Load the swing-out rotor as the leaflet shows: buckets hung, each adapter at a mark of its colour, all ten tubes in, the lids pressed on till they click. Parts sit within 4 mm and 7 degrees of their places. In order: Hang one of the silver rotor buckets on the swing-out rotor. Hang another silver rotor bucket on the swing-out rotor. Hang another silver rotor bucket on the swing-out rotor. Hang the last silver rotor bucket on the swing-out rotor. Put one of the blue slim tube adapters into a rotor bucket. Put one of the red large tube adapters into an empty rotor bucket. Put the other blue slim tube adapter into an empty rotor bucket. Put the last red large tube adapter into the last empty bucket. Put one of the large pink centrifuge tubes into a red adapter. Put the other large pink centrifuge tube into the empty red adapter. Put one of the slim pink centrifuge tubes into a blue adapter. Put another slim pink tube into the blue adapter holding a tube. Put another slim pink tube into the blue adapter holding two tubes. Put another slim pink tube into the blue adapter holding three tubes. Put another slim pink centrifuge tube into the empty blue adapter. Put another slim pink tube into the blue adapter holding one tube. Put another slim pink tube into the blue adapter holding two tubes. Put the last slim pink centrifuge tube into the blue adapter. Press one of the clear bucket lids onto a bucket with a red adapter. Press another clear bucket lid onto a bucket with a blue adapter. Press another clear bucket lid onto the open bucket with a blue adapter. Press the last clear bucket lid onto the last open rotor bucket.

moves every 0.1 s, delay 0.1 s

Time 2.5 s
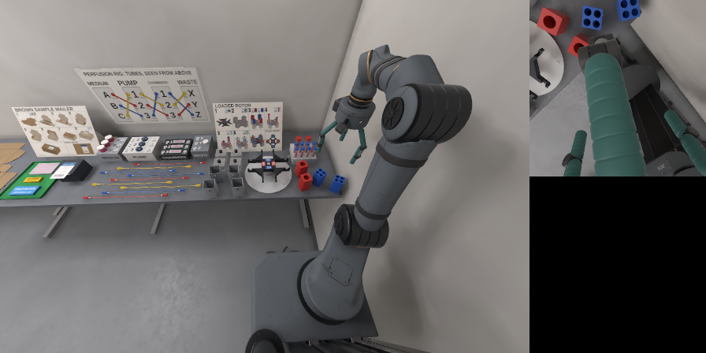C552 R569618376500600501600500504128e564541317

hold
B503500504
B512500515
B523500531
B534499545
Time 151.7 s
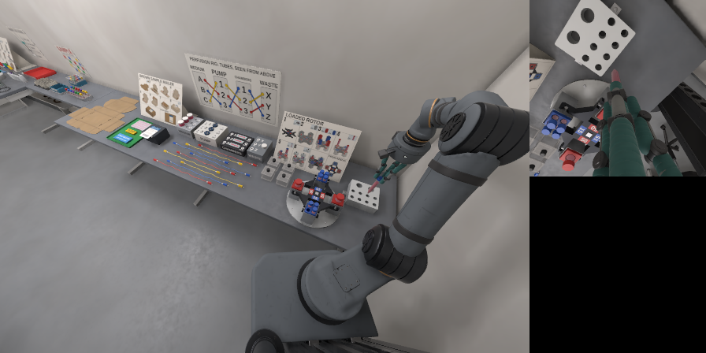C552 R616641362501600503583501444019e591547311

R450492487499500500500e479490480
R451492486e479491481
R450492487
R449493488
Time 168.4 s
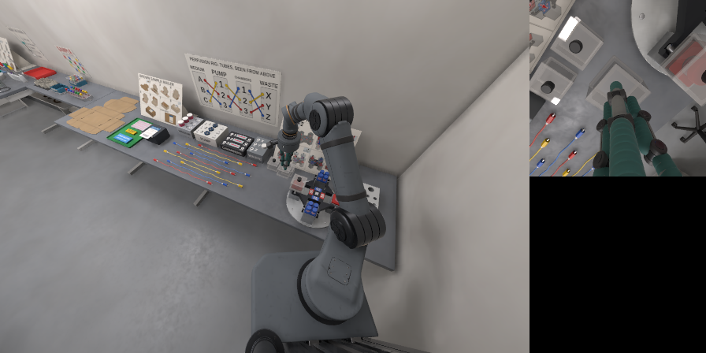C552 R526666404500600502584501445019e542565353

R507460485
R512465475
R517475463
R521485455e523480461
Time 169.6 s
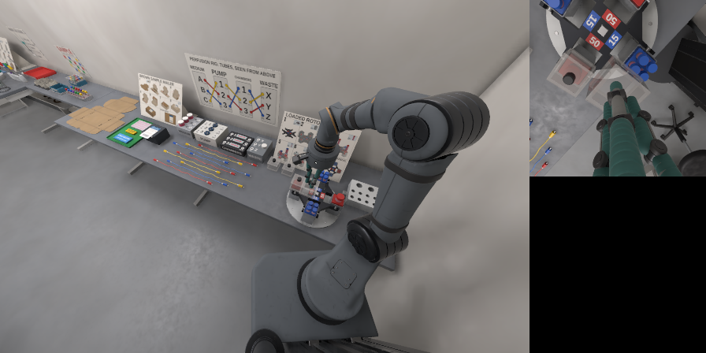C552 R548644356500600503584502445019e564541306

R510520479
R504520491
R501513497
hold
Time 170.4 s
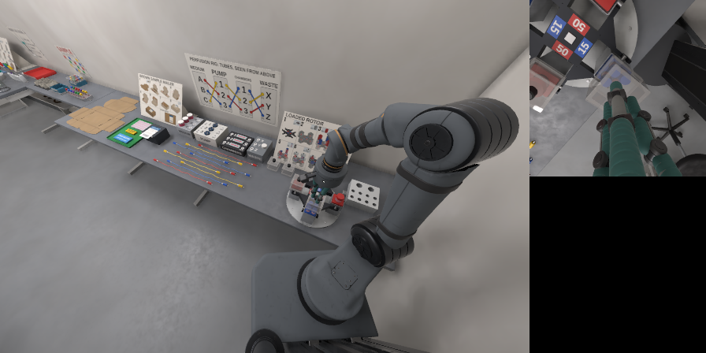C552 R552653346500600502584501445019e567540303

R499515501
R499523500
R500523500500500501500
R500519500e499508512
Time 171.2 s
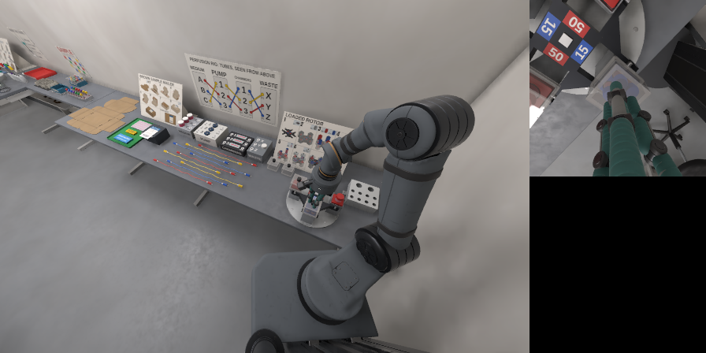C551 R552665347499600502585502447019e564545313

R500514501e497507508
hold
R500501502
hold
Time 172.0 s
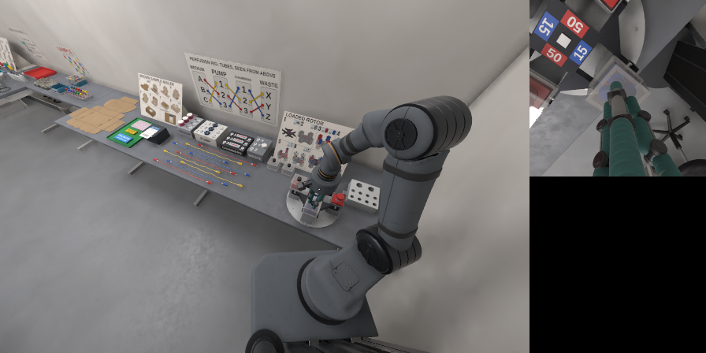C551 R552666347499600501584501446019e564545313

R500501501
R500500500
R500499500
hold
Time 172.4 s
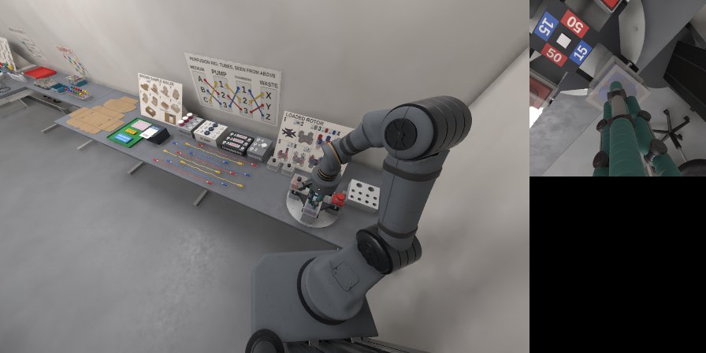C552 R552666347499600501584501446019e564545313

R501495500
R501491500
R500491500
R499495500
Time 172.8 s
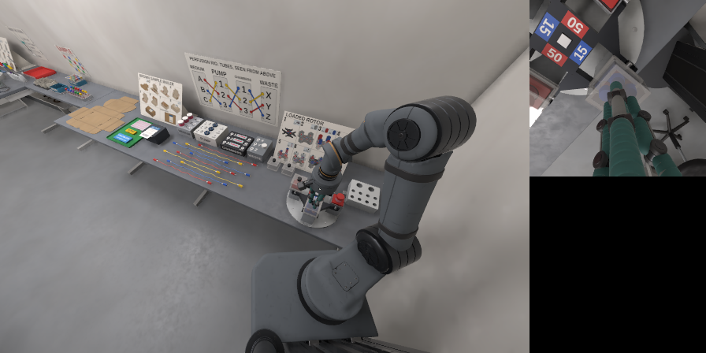C552 R552664346500600501585501447019e565544311

hold
hold
hold
hold
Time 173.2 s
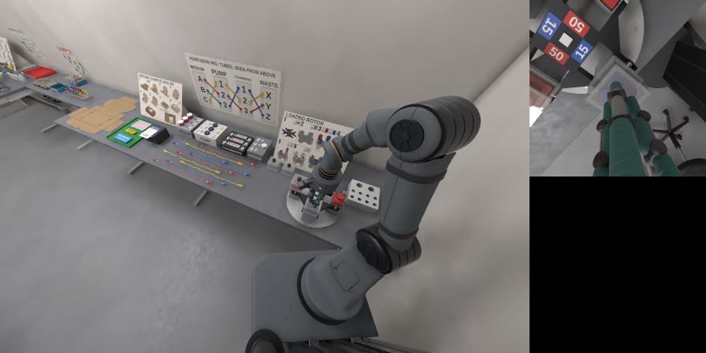C552 R552663346500600501585501447019e565544311

hold
R500503500
R500508500500500500512
R500506500
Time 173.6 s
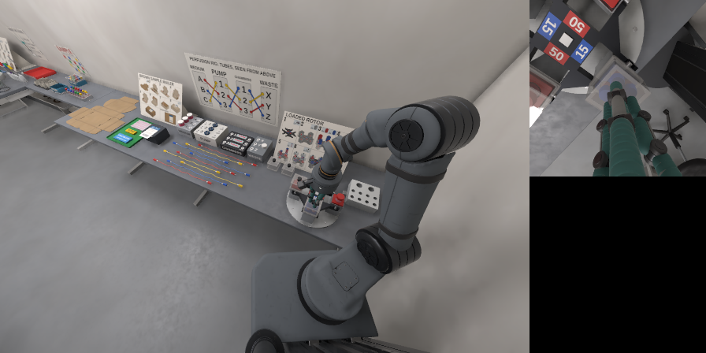C552 R552664347500600501584501446019e564544311

hold
hold
R500499499
R500490500
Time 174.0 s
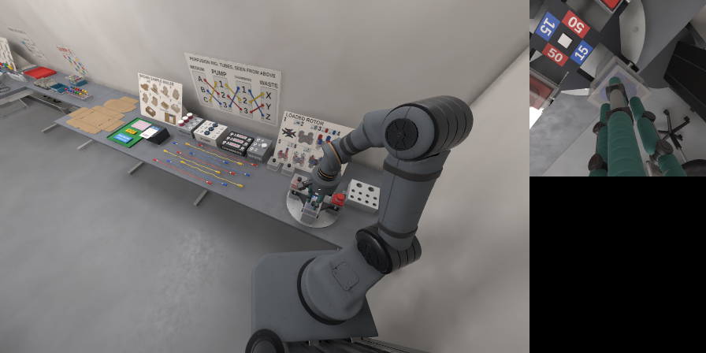C552 R552665347499600501584501446031e564545313

R500478501
R498466508
R496462517
R493473530
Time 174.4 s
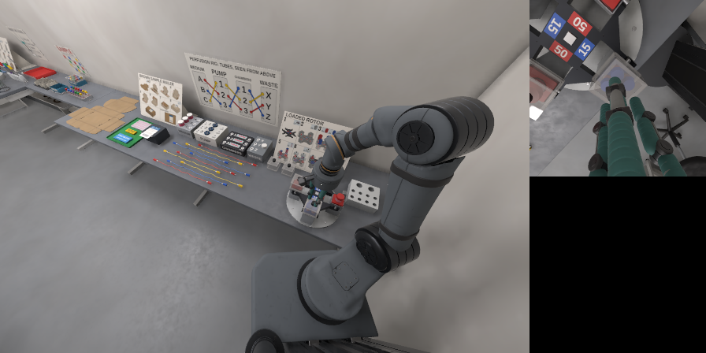C552 R552657348499600501585501447031e566542307

R490489542
R488504550
R488512552
R488516552
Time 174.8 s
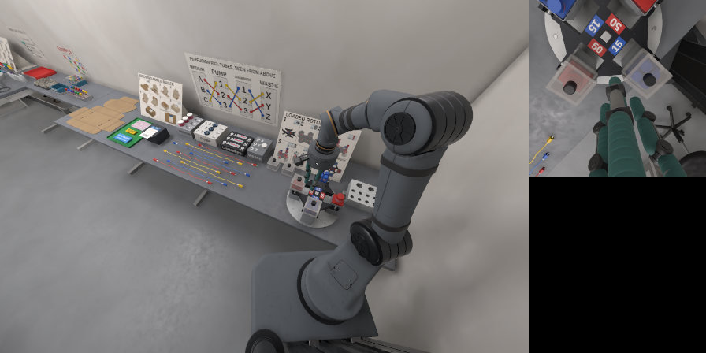C552 R548650364499600500585501447031e563544317

R488516552
R488517553
R488517553
R488517553
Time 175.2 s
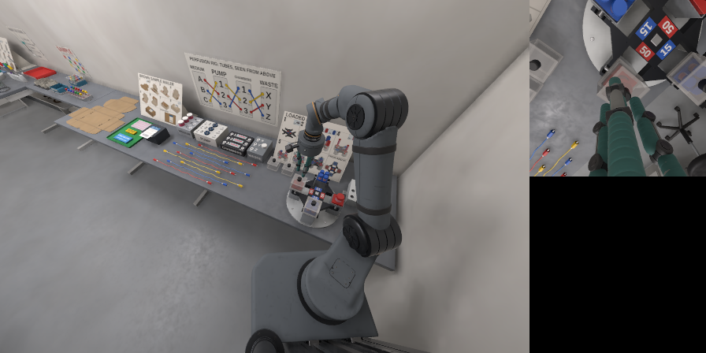C552 R543657386499600500585500447031e556554337

R488516552
R488518552502500499500
R488520551
R490528542
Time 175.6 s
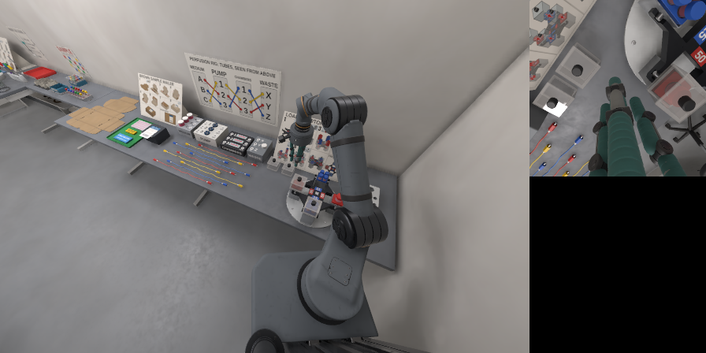C552 R538664408500600500584500446031e549567356

R493534532
R496532519
R499525509
R500514503
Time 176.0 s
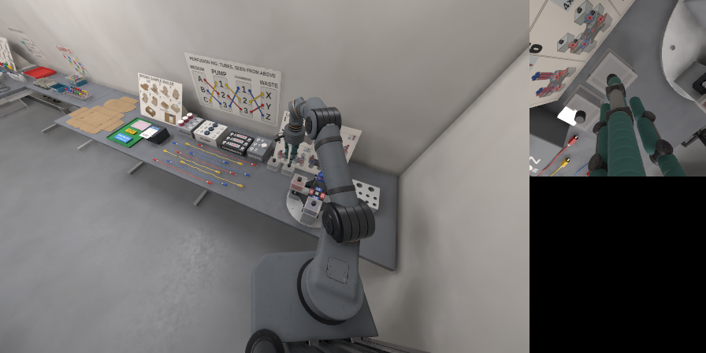C552 R535676422500600500584500446031e543582367

hold
hold
R500500500
R500502500
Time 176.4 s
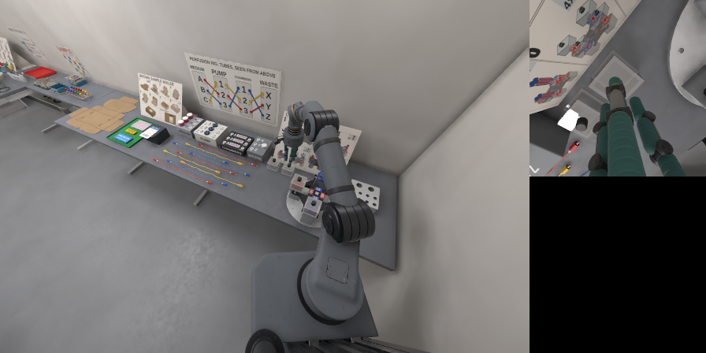C552 R535680423500600501584500446031e543584368

R500509500
R500517500
R500521500e502516503
R500519500500500501482e503514503
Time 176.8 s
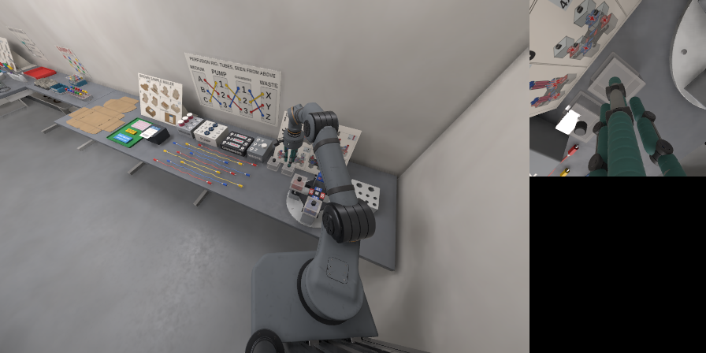C552 R535684423500600501584500446031e543586369

R501513499
R500506500
hold
hold
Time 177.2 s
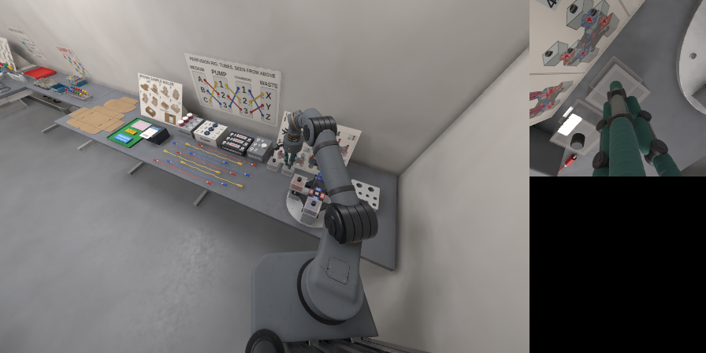C552 R535690423499600501584501446020e544591370

hold
R501489499500500500493
R502477498500500500504
R506465495
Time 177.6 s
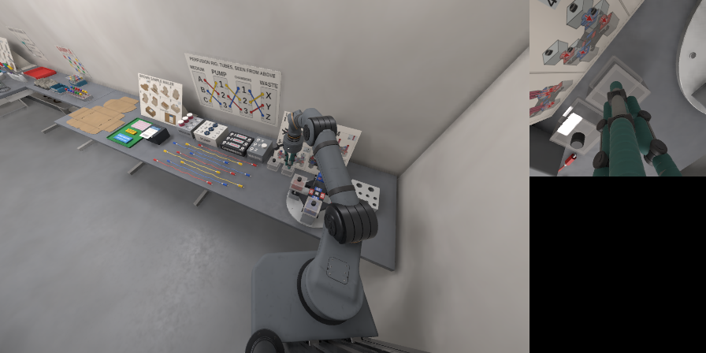C552 R535688422499600501584501446019e544589369

R511459491
R520457485
R527460478
R533464473499501500500
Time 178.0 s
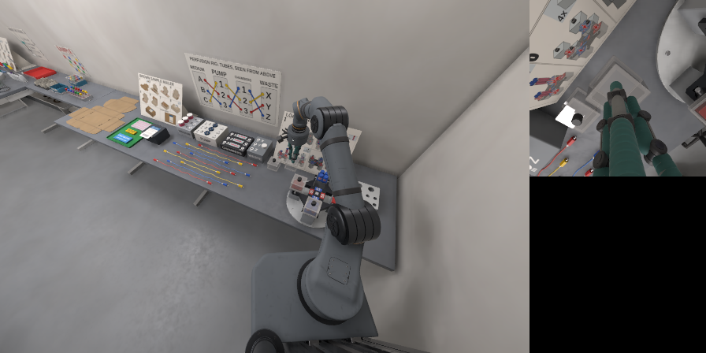C552 R540672419500600502584501446019e548577363

R536469470
R538472470
R538472470
R538472469
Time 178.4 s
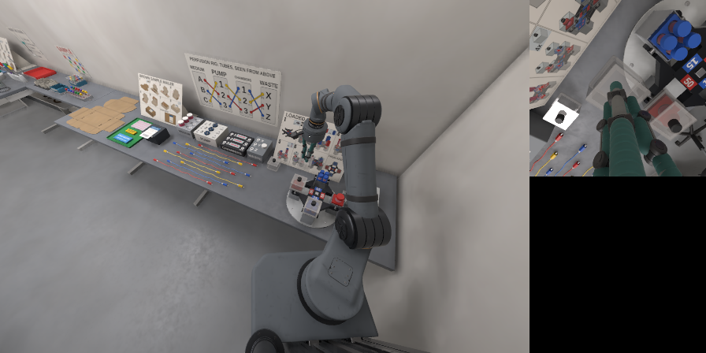C552 R554658407499600502584502446019e559563351

R536474469
R532483474499501500500
R525495480
R516509488e512502493
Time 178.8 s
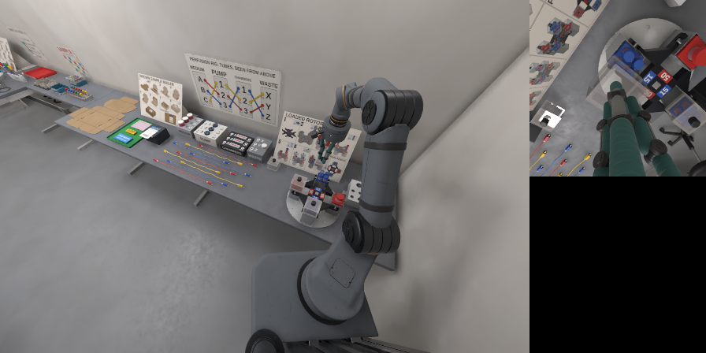C552 R569647395499600502584502445019e568554338

R508517495
R503513498
hold
hold
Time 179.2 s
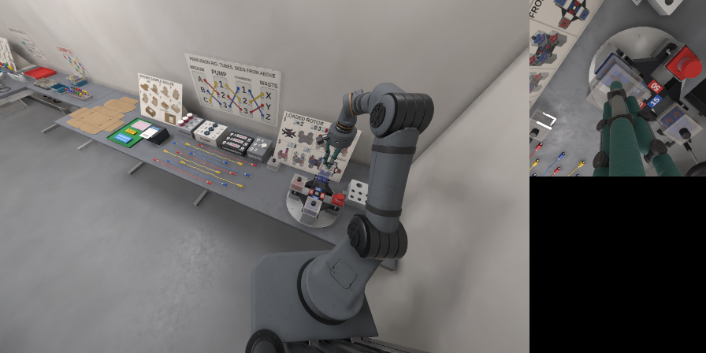C552 R574652391499600501584501445019e572555337

hold
R500503500
R501507501500500501500
R500516500
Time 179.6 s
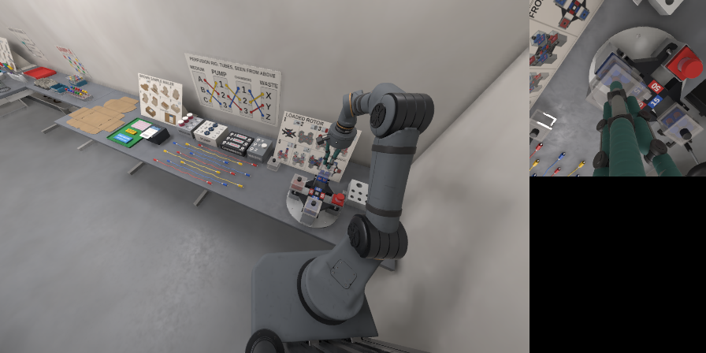C552 R574653391500600501584501445019e572555337

R500523500
R500524500
R500520500
R500516500
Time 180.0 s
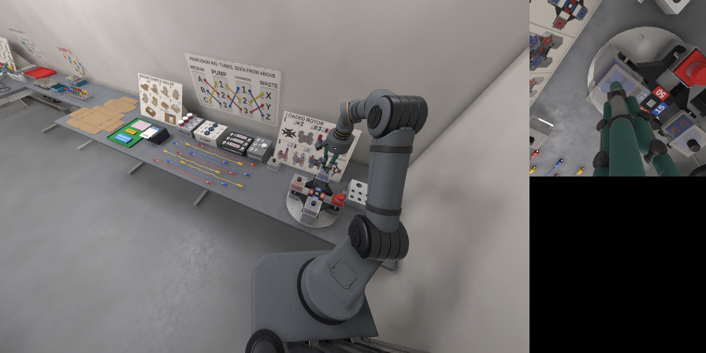C552 R574662391499600501584502445019e573559340

R500514500
R500512500
R499514499
R500515499
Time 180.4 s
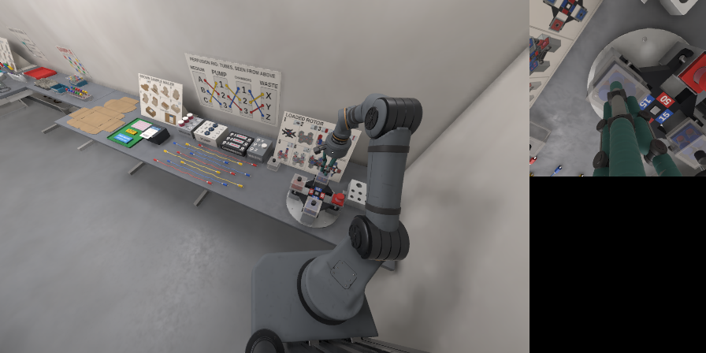C551 R574666392499600502584502445019e573560342

hold
hold
hold
R499504499
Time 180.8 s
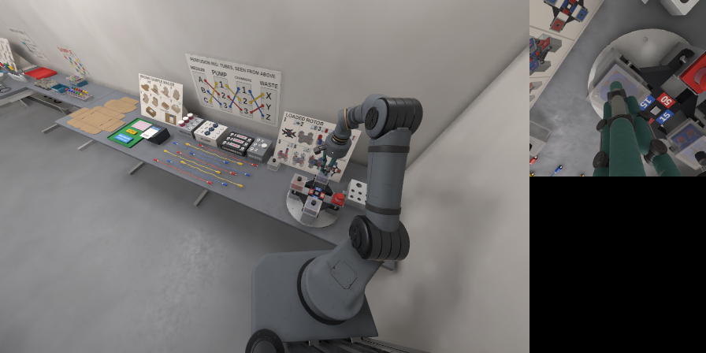C551 R575666392499600503584502445019e573560343

R500494499
R500492499
hold
R499496499
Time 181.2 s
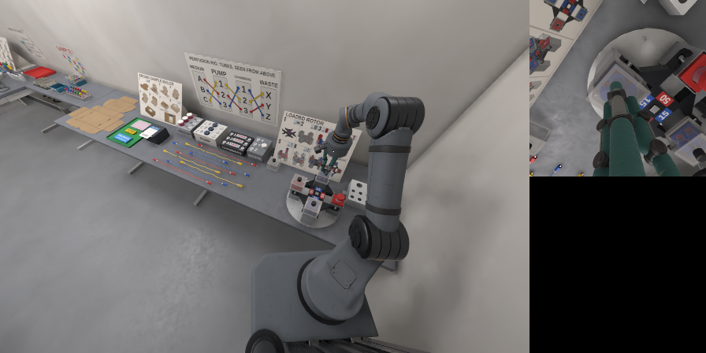C552 R574664391499600501584502445019e572559340

hold
hold
hold
hold
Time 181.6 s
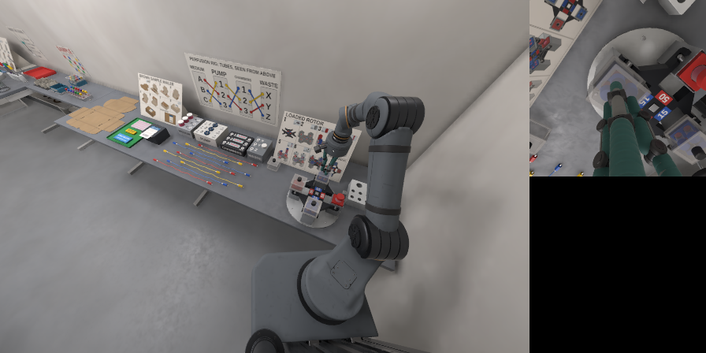C552 R574664391499600501584501445019e572559340

R500502499
R500505499500500500512
R500504499
hold
